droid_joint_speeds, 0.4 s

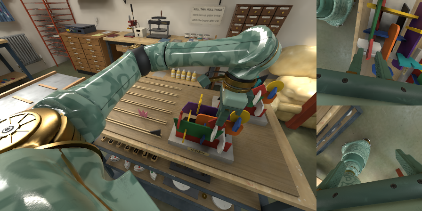R joints 150 63 -124 124 154 -112 91, 354 -289 293, 0 0 -100, 0 -100 0, 110. L joints 99 31 -78 103 141 -128 54, 450 117 231, 0 0 -100, 90 43 0, 26. Torso joints 357. Base. Head 46 41. Camera 118 61 522, 52 54 -66, 72 -69 0

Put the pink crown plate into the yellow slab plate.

[0.00, -0.01, 0.00, 0.00, 0.00, 0.00, 0.00, 0.00, 0.39, 0.07, -0.07, -0.09, 0.42, -0.13, -0.01, 0.76, 0.000, 0.000, 0.000, 0.000, 0.00, 0.00]
